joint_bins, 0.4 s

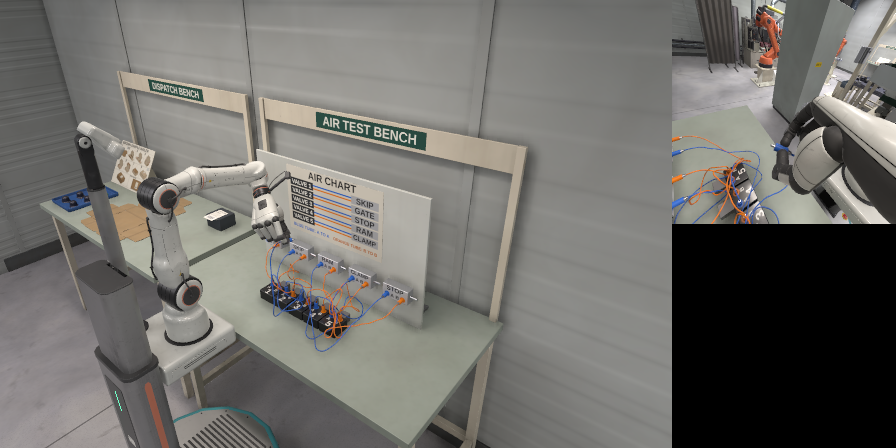R joints -4 -7 111 -88 127 108, 417 -172 1220, 17 -40 -90, -78 -62 12, 0, tips 25 51 155, 27 78 157, 9 64 89, -14 61 80, -31 60 72. Torso joints 547. Base. Camera -578 -1274 2063, 67 58 -46, 65 -76 -2

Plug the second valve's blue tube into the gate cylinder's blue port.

77 129 129 119 145 123 0 128 128 128 128 128 128 128 128 128 128 128 128 128 128 128 128 128 128 128
